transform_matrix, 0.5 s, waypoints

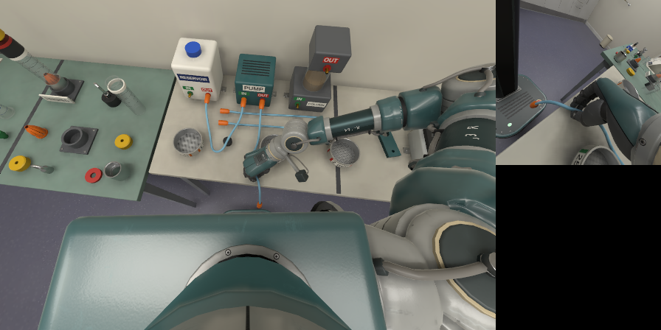R 265 -33 21, -6 2 -100, -30 95 4, 1, tips 15 36 125, 24 53 126, 6 51 127, -10 40 61, -21 40 55. Base. Camera 105 -4 641, 31 0 -95, -2 -100 0
matrix: -0.952 -0.301 -0.060 0.265 -0.303 0.953 0.018 -0.033 0.051 0.035 -0.998 0.021; gripper: 0.001; thumb: 0.015 0.036 0.125; index: 0.024 0.053 0.126; middle: 0.006 0.051 0.127; ring: -0.010 0.040 0.061; little: -0.021 0.040 0.055
base: 0.000 0.000 0.000

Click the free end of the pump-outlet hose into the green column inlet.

matrix: -0.950 -0.305 -0.060 0.267 -0.307 0.952 0.019 -0.034 0.052 0.036 -0.998 0.031; gripper: 0.000; thumb: 0.017 0.056 0.118; index: 0.022 0.044 0.123; middle: 0.005 0.041 0.121; ring: -0.010 0.041 0.058; little: -0.021 0.041 0.052
